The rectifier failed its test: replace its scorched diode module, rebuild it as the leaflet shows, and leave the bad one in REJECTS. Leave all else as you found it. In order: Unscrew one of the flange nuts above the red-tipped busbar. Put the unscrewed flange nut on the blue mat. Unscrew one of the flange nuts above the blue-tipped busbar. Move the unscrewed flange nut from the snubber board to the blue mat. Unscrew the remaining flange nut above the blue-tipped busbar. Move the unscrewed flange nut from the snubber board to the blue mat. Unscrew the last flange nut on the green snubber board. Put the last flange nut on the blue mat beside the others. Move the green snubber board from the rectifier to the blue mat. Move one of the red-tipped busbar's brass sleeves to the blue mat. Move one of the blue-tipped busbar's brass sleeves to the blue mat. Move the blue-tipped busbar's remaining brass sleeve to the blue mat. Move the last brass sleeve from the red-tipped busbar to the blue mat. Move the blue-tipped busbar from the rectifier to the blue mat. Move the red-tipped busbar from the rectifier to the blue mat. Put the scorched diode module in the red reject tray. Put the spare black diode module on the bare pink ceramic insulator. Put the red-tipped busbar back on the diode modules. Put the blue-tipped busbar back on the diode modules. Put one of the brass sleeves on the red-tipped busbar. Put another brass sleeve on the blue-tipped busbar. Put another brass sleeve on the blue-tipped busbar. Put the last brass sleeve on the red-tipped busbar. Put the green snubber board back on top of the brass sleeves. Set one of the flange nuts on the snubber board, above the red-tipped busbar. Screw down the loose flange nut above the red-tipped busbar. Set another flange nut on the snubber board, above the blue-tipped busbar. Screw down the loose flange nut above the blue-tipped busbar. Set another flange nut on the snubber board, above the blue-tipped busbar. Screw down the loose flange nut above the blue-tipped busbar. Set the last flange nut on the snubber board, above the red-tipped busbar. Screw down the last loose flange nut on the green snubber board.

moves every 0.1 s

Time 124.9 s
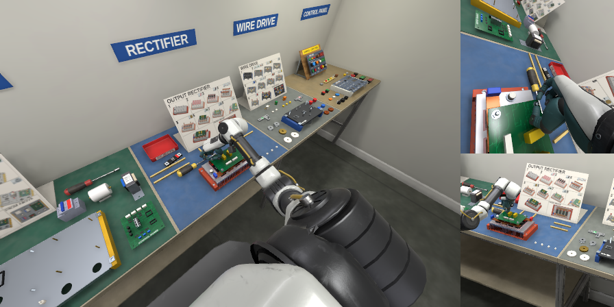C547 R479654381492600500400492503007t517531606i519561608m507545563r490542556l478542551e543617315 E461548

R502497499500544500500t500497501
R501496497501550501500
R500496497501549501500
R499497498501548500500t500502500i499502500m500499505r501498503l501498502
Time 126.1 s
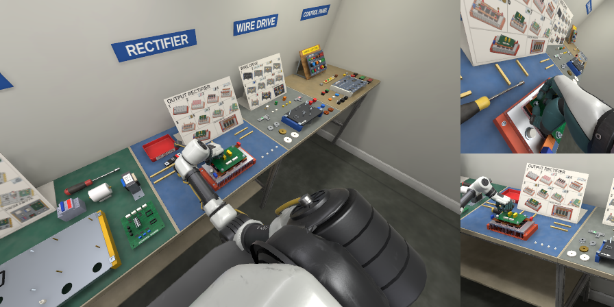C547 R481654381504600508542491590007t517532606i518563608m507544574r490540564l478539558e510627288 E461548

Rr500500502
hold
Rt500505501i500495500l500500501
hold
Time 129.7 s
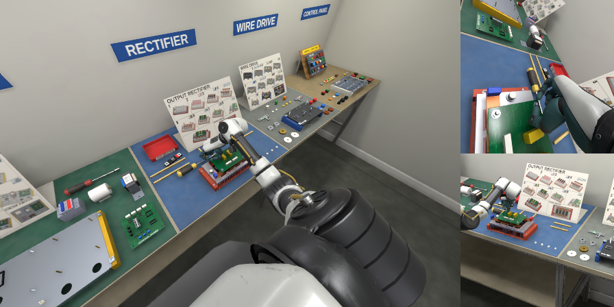C547 R479654381492600500400492501007t518531606i519561608m507545562r490542556l478542551e543617315 E461548

R502497499500541500500t500497501
R502496498501550500500
R500496498501549500500
R499497498501549500500t499502500i499501500m500499504r500499502l500499501
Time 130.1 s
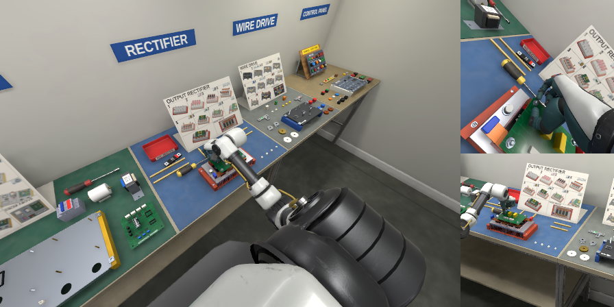C547 R479653381494600505423492563010t518528607i519561608m507545563r490541556l478542551e544625302 E461548

R499498499501548500500t500503500m500498507r500499506l501498505
R500498499501549500500i499501500m500499508r500499505l500499504
R500498499501550500500m499500506l501498504
R500499498501552499500m499501505r500500502l501498503
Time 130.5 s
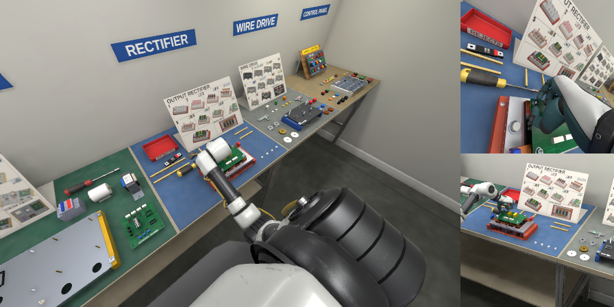C547 R480653381498600508482492598007t518531607i518562608m506543572r490540562l478539556e527631289 E461548

R499499498501555499500m500500503r500500502l501499503
R498500497501554499500r500500502
R498499498501536499500r500500502
R499499499501516499500r500500502l500500501
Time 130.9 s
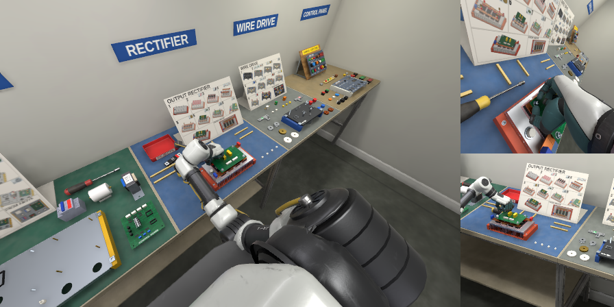C547 R481654381503600508542492590006t517532606i518562608m506543574r490540564l479539558e510627288 E461548

Rl500500501
Rr500500501
Rt500505500i500495500r500500501l500500501
R499499499
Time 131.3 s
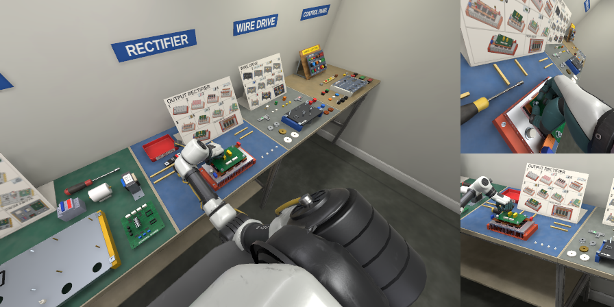C547 R481654381504600508543491590004t518533606i518560608m507543574r490540566l479539560e509627288 E461548

Ri500495500
Rt500498500i501495500
Ri500497500
Rt501503498i501496498r500500499l500500499
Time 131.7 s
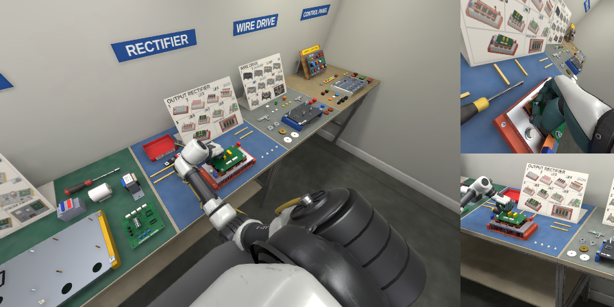C547 R481654381504600508543491590002t518532606i519556608m507543574r490540566l478539560e509627288 E461548

Rt501509496i501494495m500500497r500500497l501500497
Rt501513494i502490493
R499499499500497500500m500500497r500500497l501501497
R499499500500479500500t502513494i503487493m500500497r500500497l501501497
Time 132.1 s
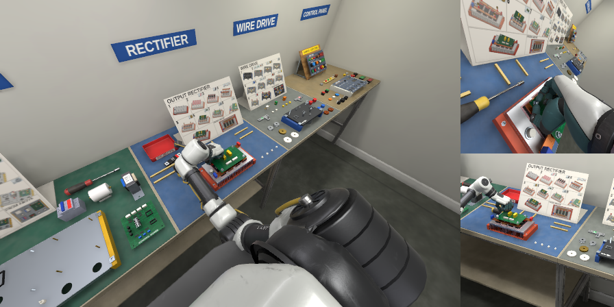C547 R481654381503600508539492592001t518534606i518557608m507543571r490540562l479539556e509627288 E461548

R499499501500458500500m500500497r500500497
R499499501500448500500t501511494m500500497r500500497l500500498
R499499500500447500500
R498499500500449500500m500500497r500501497l500500498
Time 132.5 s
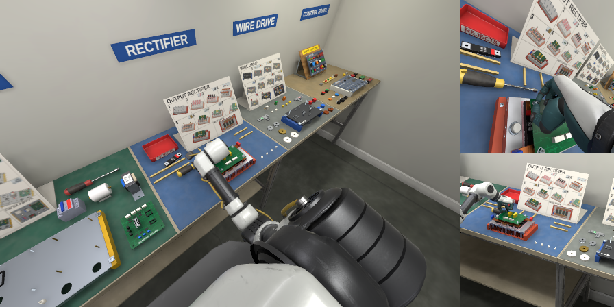C547 R480654382498600508468492594000t518535606i518556608m507543567r490540559l479540554e525631288 E461548

R497499499500451500500
R497499499500453501500t501511494m500500497l500501498
R497499498499452501500
R497499498499452500500m500501498r499501499l500501499
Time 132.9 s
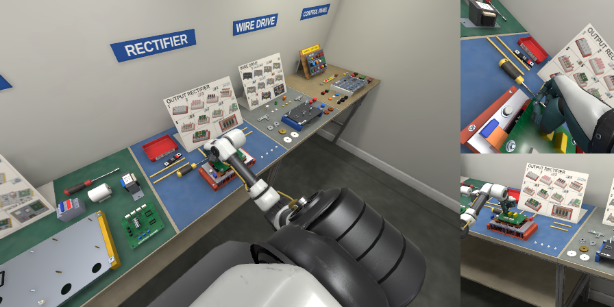C547 R479654382493600505415492552000t517536606i518556608m507543564r490541557l478541552e543626300 E461548

R498499497499450500500
R498499497499449501500
R499498496499464501500m500501500r500501499l500501499
R499498496499483501500
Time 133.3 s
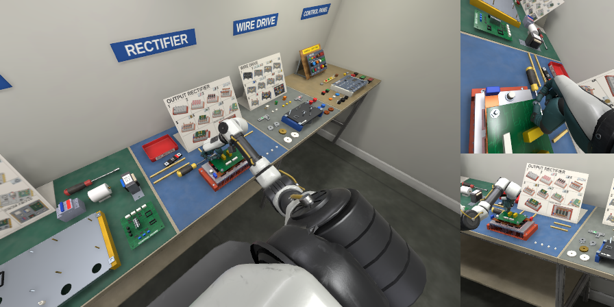C547 R478654381492600500400492497000t517536606i518556609m507545563r490542556l478542551e543617314 E461548

hold
R500499496500500500500
hold
Rr500501500
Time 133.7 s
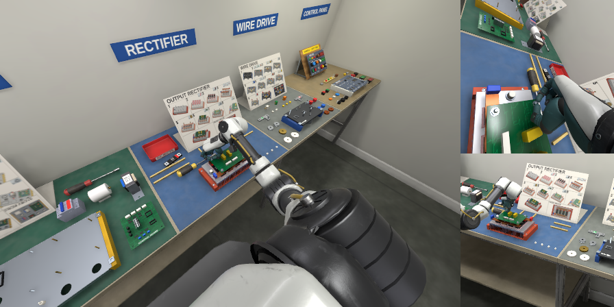C547 R478654381491600500400491495000t517536606i519555609m507545563r490542556l478542550e543617315 E461548

Rt502509496i502492494m500499501r500500501l500499501
Rt501502499i500499497m500499505r500497503l501499503
Rt501496501i499506499m499499510r500498506l501497506
Rt501495502i499507500r500499508l501498505
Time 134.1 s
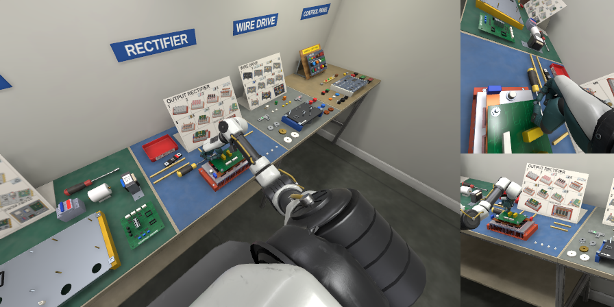C547 R478654381491600500400491495002t516534607i518559607m506543570r490540561l479539555e543617315 E461548

Rt502495501
R500499499500502500500t502497500i500502500m500500502r500500504l500500502
R501499500500518500500l500500502
R502497500500539499500m500500501
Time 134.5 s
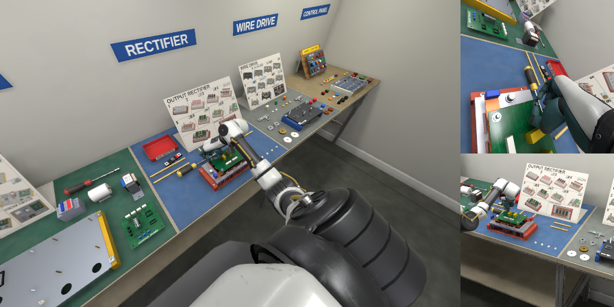C547 R479654381492600501401492512007t518531606i518563608m506544574r490540566l478539558e544618313 E461548

R502496499500549500500l501500502
R500496498501550501500t500499500
R500497498501549500500t499501500l500500501
R500498498501548499500
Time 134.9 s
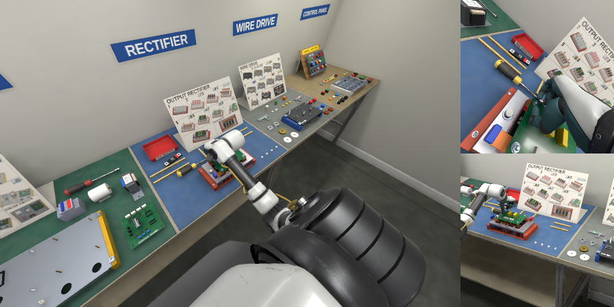C547 R479653381494600505433492574008t518531607i518563608m506544574r490540566l479539560e542627299 E461548

R500498499501548499500
R500499499501550499500
R500499498501552499500
R499499498501554499500
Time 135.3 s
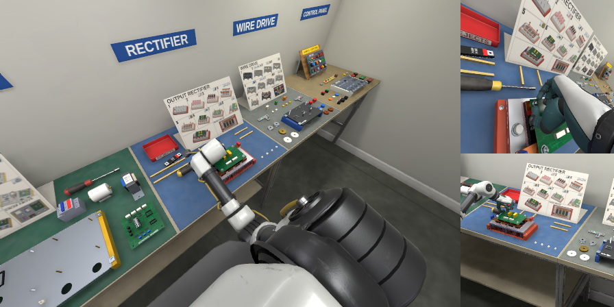C547 R480654381499600508498492600007t518531607i518563608m506544574r490540566l478539560e523630287 E461548

R499500498501555499500
R498499498501541499500
R498498498501519499500
hold
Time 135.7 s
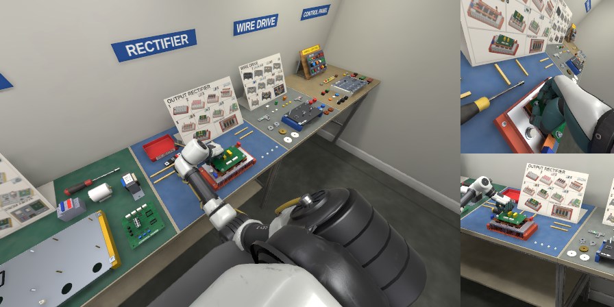C547 R481654381504600508543492590006t517532606i518563608m506544574r490540566l478539560e509627288 E461548

hold
Rt500504500i500495500
hold
Rt500504500i500495500
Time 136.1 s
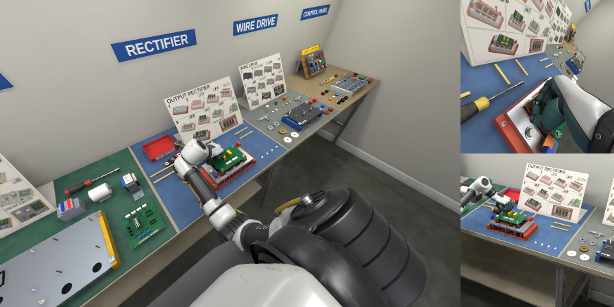C547 R480654381504600508543491590002t517534607i518559608m506544574r490540566l478539560e509627288 E461548

Rt500498500i501495500
R500499500i501495500
Rt501501498i501497498
Rt501508496i501494496m500500497r500500497l501501498
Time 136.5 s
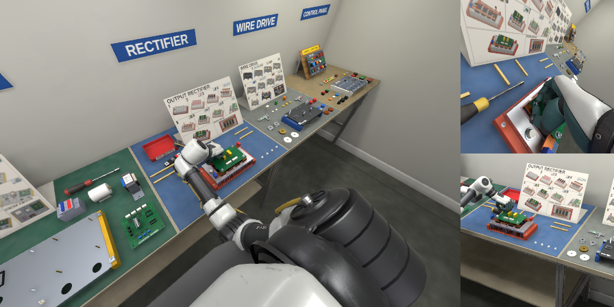C547 R480654381504600508543492590002t518533606i519556608m506544574r490540566l478539560e509627288 E461548

Rt502513493i502491493
R499498499500493500500t501511494m500500497r500500497l501500497
R499499500500473500500t501513494i501489493m500500497r500500497l500500498
R499498500500454500500m500500497r500500497l500500498
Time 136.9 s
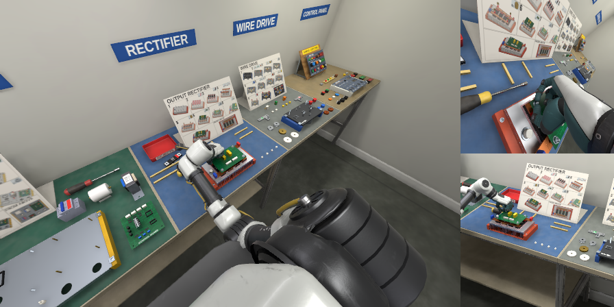C547 R480654381502600508519492598000t516535605i523556607m506544570r490540562l479540556e512628287 E461548

R499498500500447500500t503512495i499489494m500500497r500500497l501500498
R499498500500448500500i497489493m500500497r500500497l501501498
R498499500500449500500
R499499499500451500500t504511494i499488492m500500497r500501497l500500498
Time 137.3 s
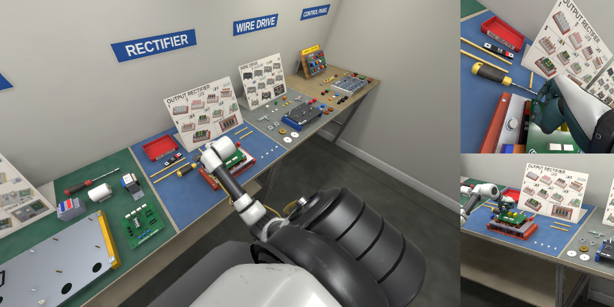C547 R480654382496600508448492585000t516536606i519557608m506544566r490540559l479540554e532630291 E461548

R499499499500452501500
R498499499499452501500m500501497l500500498
R498499498499451500500t501510495i502488494r499501499l500501499
R498499498499449500500t501507497i501491496m500501500r499502500
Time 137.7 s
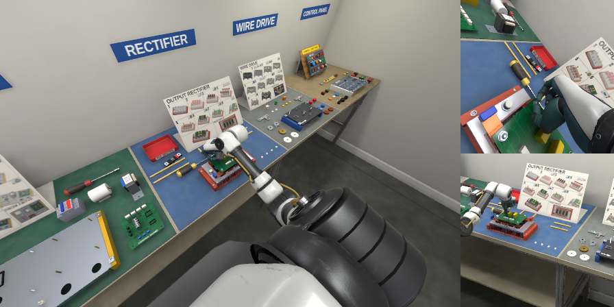C547 R478654381493600503405492532000t517536606i519556608m506545563r490541557l479541552e545623305 E461548

R498499497499452500500t501504498i501494497m500500502r500501501l500501501
R499499497499469501500t501503498i501495497m500499504r500500503l500500502
hold
Rt501505498i501495497m500499503r500499503l501499502
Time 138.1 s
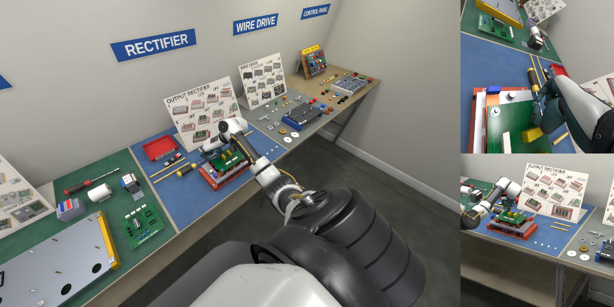C547 R478654381491600500400491495000t517535606i518556608m506544567r490542559l478541554e543617315 E461548

hold
R501498498i501494497m500500501r500500501
Rt502503499i501497498m500500502r500500501l500500501
Rt501499500i500502498r500499503l500499502
Rt501496501i499506499m500500502r500499505l501498503
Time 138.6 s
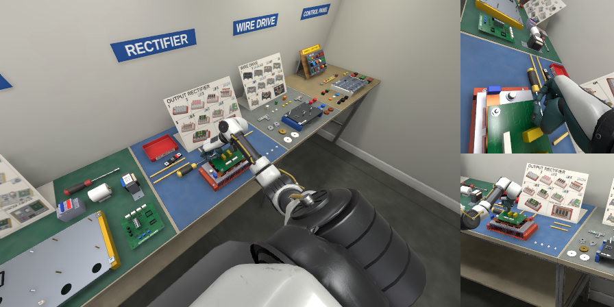C547 R478654381491600499401491495000t516535606i519557607m506543569r490540563l479539556e543617315 E461548

Ri499506500m500500502r500499503l501499503
Rt502496501m500500502r500500502l500500502
R501499499500505500500t502497500m500500502r500500501
R502498500500524499500m500500502l500500501
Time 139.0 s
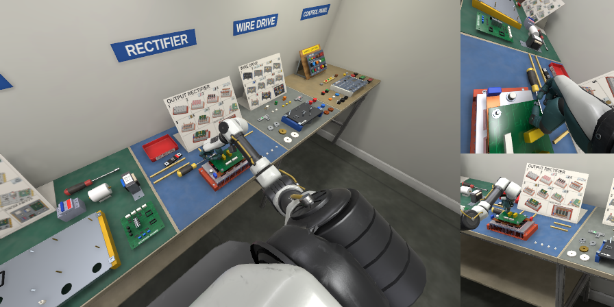C547 R479654381492600500400492502007t518531607i518563608m506543572r490540566l479539559e543617315 E461548

R502497500500543499500m500500502
R501496498501550500500m500500502
R500496497502549500500t499501500m500501502
R500497498501549500500
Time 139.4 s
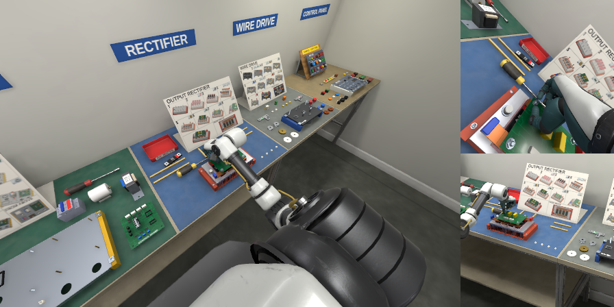C547 R479653381494600505424492565008t518531607i518563608m506543574r490540566l479539559e544625301 E461548

R500498498501548500500
R500499499501548500500
R500500499501550499500
R500499498501553499500
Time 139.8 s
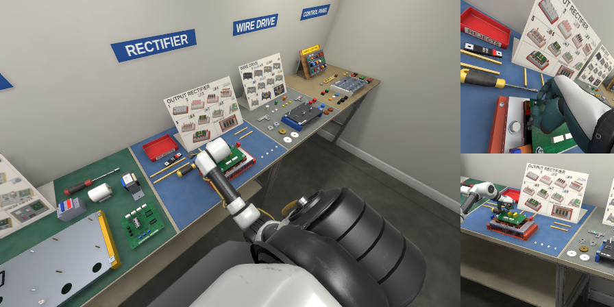C547 R480653381498600508485492598007t517531607i518563608m506544574r490540566l479539559e527631289 E461548

R499499497501555499500
R498500497501553499500
R498499498501534499500
R499498499501514499500
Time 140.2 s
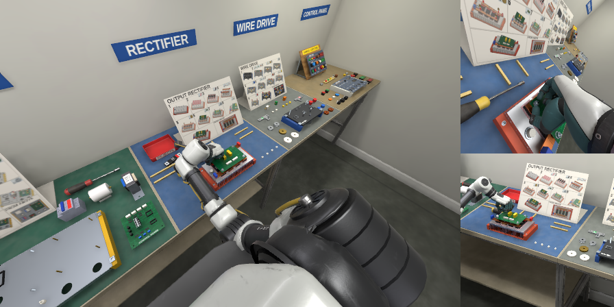C547 R481654381503600508542491590007t517531607i518563608m506544574r490540566l479539559e510627288 E461548

R501498499500503499500
hold
Rt500504500i500495500
hold
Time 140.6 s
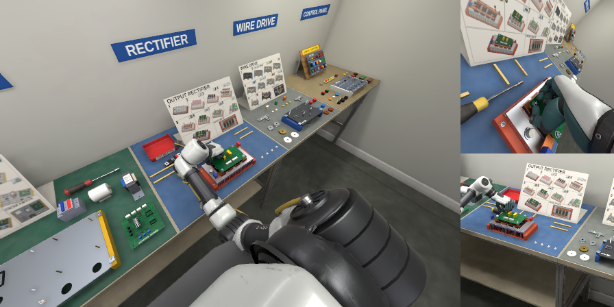C547 R481654381504600508543491590004t517533607i518561608m506544574r490540566l479539559e509627288 E461548

Rt500504500i501495500
Rt500498500i501494500
hold
Rt500500499i500498499
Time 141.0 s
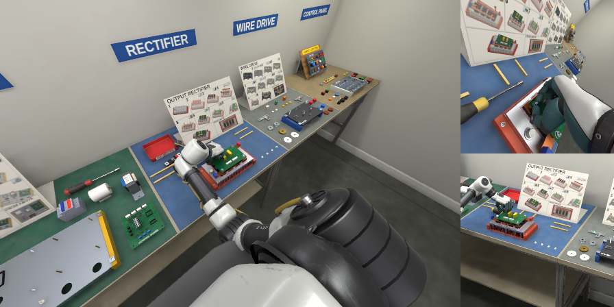C547 R481654381504600508543491590003t517532607i519556609m506544574r490540566l479539559e509627288 E461548

R499499499t501505497i501496496m500500498r500500498l500501499
Rt501510495i501492494m500500497r500500497l501500497
R499498499500496500500t502510495i502490494m500500497r500500497l501500497
R499499500500477500500t501510495m500500497r500500497l501501497
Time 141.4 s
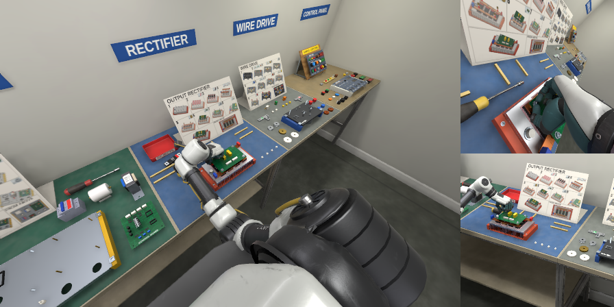C547 R481654381504600508538491592001t517534606i519556608m506544571r490540563l479539557e509627288 E461548

R499499500500457500500t502512494i503487493m500500497r500500497l501500497
R499499500500448500500t502511495i502488494m500500497r500500497l500500498
R499499500500447500500m500500497r500500497l500500498
R499499499500449500500t502510495i502489494m500500497l500501498
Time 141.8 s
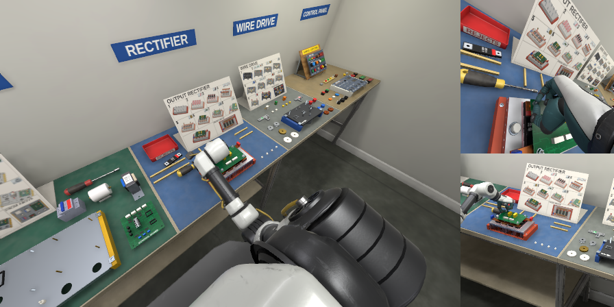C547 R480654382498600508467491594000t517535606i518556609m506544567r490540559l479540554e526631288 E461548

R498499499500451500500t502509495i502490494m500500497r500501498
R498500498499451500500
R498500498499452501500t502507496i502492495r499502499l500501500
R499500498499452501500t502506497i502493496r499502500
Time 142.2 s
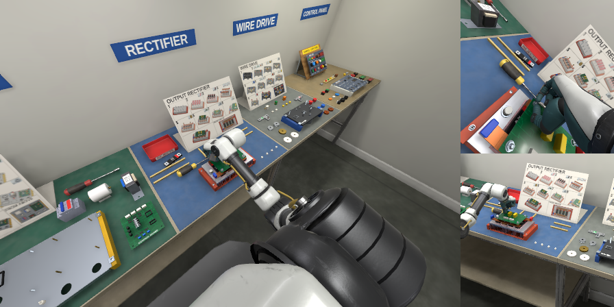C547 R479654382493600505415492551001t517534606i519556608m506544565r490541558l479541553e543626301 E461548

R499500497499450500500
R499499497499449500500t502505497i501493496m500500502r500500501l500500501
R499498497499464501500t501503499i500496498r500499502
Ri500495498m500500503l501499502
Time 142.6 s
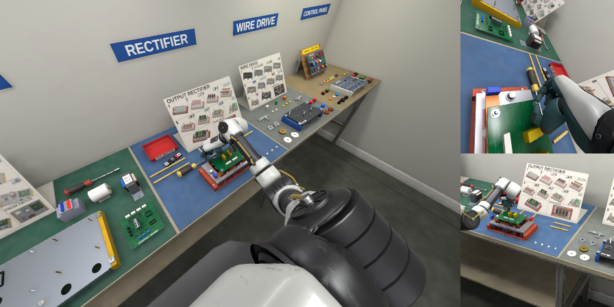C547 R478654381491600500400491496000t517534606i519555608m506544567r490541559l478541554e543617314 E461548

hold
R501498498500500500500m500500502r500500502
Rl500500501
Rt501503499i500496498r500500501
Rt500501499i500499499r500500499
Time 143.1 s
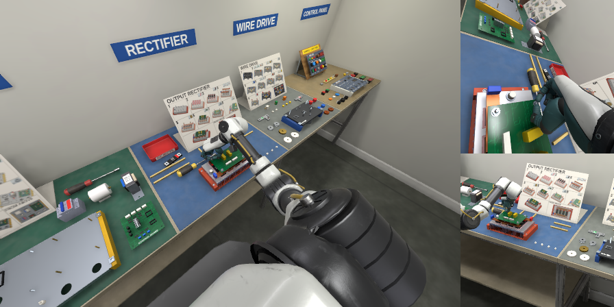C547 R478653381491600500400491495000t517535606i519555609m506544569r490541561l478540555e543617315 E461548

Rt500499500i500501500m500500499l500500499
Rt500496501i500503500
Rt500494501i500505500
hold
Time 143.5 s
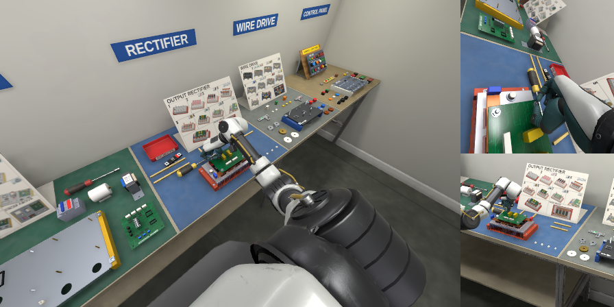C547 R478653381491600499400491496004t516533607i519558609m506544568r490541560l478540555e543617315 E461548

R501499499t500495501i500503500
Rt500496500
R502499500500503500500
R502498500500520499500t500496500
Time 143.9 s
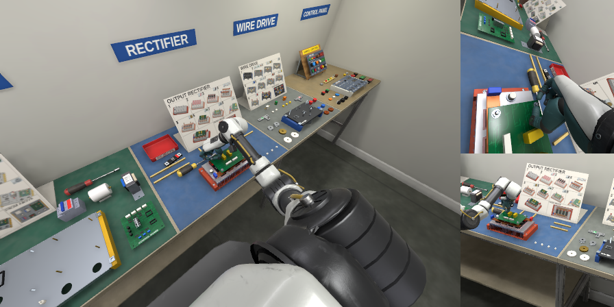C547 R478653381491600499400491497007t517530606i519561609m506544568r490541560l478540555e543617315 E461548

R503497500500540499500
R503497498501549500500t499497500
R501496498502549501500t500503500i499502499m500500503r500500502l500500502
R499497498501549500500t500504500m500500504r500499503l501499503
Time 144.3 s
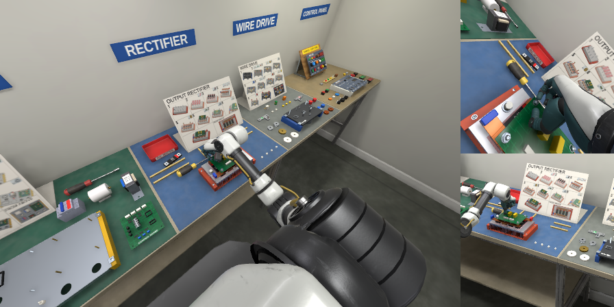C547 R479653381493600504417492555010t517527606i518562609m506544569r490541561l478540555e544625302 E461548

R499498498501549500500t501504500i500501499m500500505
R499498499501549500500m500500502r500499503l501499503
R500499499501550499500i500499500m500500502r500500502
R500499498501551499500r500500502
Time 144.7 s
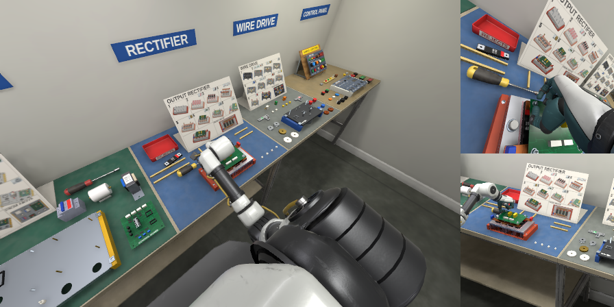C547 R480653381497600507472492596007t518531606i518563608m506544573r490540565l479539559e528631289 E461548

R500500498501554499500
R499500498501555499500r500500501
R499499498501539498500
R499498499501517498500
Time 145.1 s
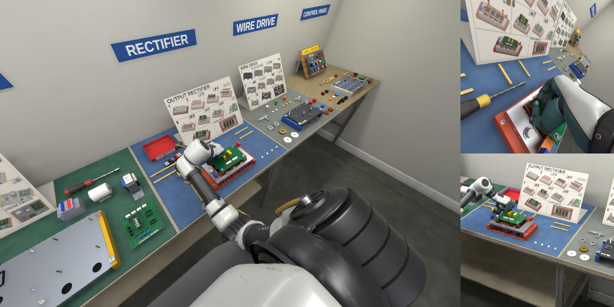C547 R481654381503600508540492591006t518532606i518562608m507544574r490540566l479539559e510627288 E461548

R500498499
hold
Rt500503500i500496500
Rt500505500i501495500
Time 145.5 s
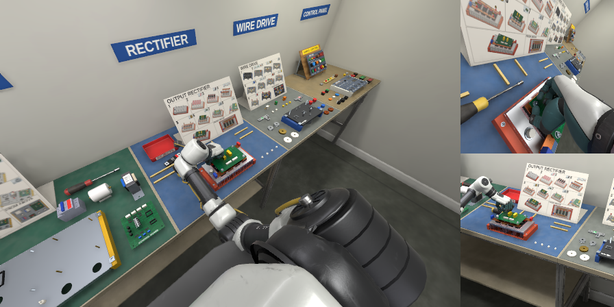C547 R481654381504600508543491590006t518532606i518561608m507544574r490540566l479539559e509627288 E461548

Ri501495500
Rt500498500i501495500
Ri500495500
Rt500502498i500497498
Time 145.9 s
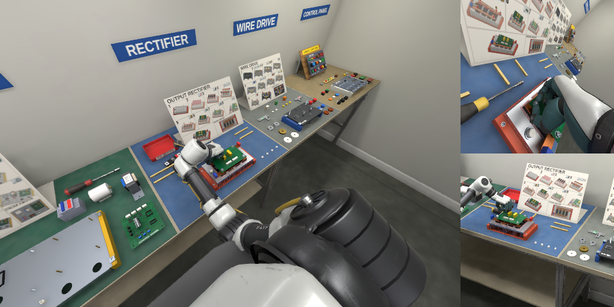C547 R481654381505600508543491590002t517532607i519556609m507544574r490540566l479539559e509627288 E461548

R500499499500499500500t501505498i501497497m500500498r500501498l500501498
R499499498500482501500t501507498i501495497m500500497r500500497l500500498
R499499500500460501500t501504499i501496498m500500497r500500497l500500498
R500499500500448500500m500500497r500500498l500501498
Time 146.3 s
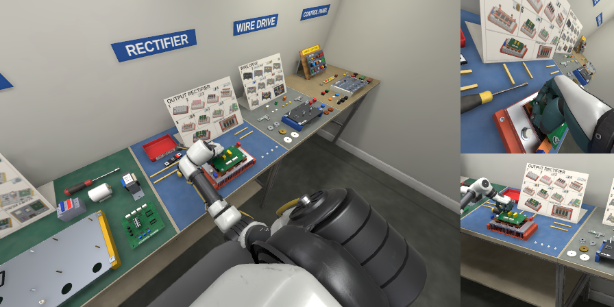C547 R480654381502600508517492598001t518534606i519557608m507544571r490540563l479539557e515629287 E461548

R500499500500447500500
R499499500500449500500m500500499
R499499500500450500500
R499499499500452500500
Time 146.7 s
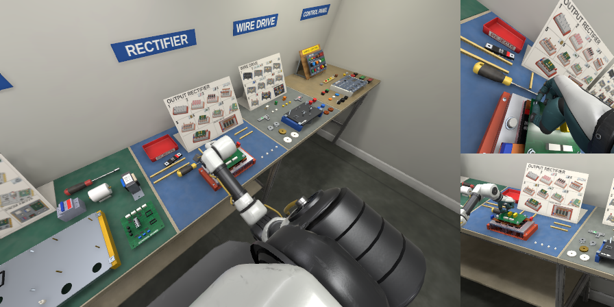C547 R480654382496600507446492584001t518534606i519557608m507544569r490540562l478540556e535630293 E461548

R499499499499452501500
R498499499499453501500
R499499498499450500500
R499499498499448500500
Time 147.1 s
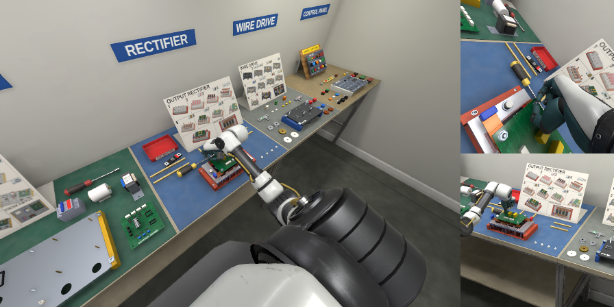C547 R478654381493600503405492530001t518534606i519557608m507544569r490540562l478540556e546621308 E461548

R499498498499461501500
hold
R500498498500496501500
hold
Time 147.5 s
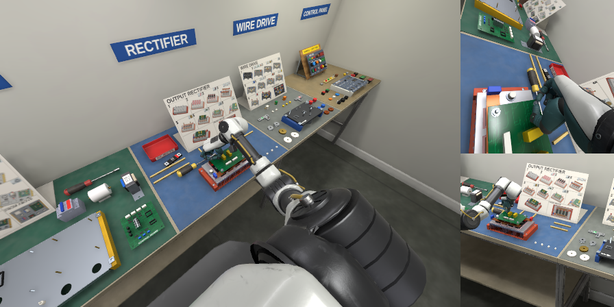C547 R478653381491600500400491496001t518534606i519557609m507544569r490540562l478540556e543617315 E461548

hold
Rt500503499
Rt500501500i500498499
Rt500499500i500501500
Rt500497500i500503500
Rt500495500i500505500
